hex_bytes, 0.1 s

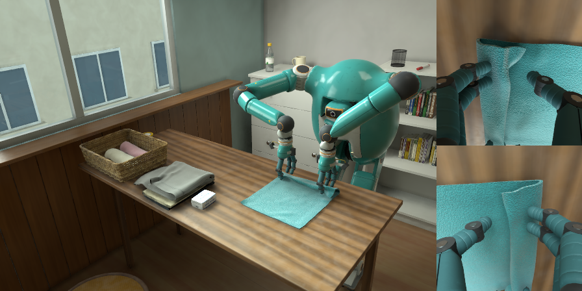R 253 754 1379, 2 100 3, 67 -3 74, 46, tips 0 -32 145, 12 31 146, -12 31 146. L 393 754 1249, 3 100 4, -66 5 -75, 46, tips 0 32 145, 12 -31 147, -12 -31 147. Base. Camera 1557, -2 40 92, 100 6 0

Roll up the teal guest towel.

7FD7F57DD8228087FFA298008008008008008008008008007FF80A7DD7E2805800A22800800800800800800800800800800800800
